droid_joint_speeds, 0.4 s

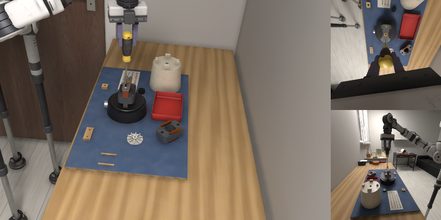R joints 59 111 -66 103 -63 107 107, 668 -17 319, 0 -1 -100, 81 59 0, 32. Torso joints 601. Base. Camera 1122 -901 827, -26 75 -61, 92 38 8

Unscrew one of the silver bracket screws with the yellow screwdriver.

[-0.01, -0.02, 0.02, 0.01, -0.02, 0.02, -2.12, 1.00, 0.000, 0.000, 0.000, 0.000]
